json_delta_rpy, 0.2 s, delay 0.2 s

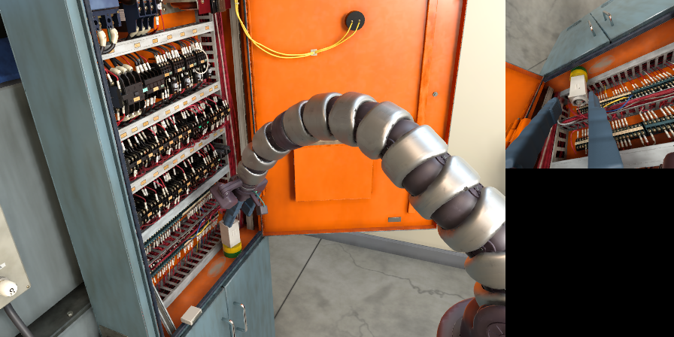R 756 -281 159, 48 -16 -86, 32 95 1, 64. Camera 157 630 833, 44 -79 -42, -89 -45 -7

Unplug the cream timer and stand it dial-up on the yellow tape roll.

{"arm": {"position": {"x": -16.7, "y": 6.9, "z": 10.3}}}
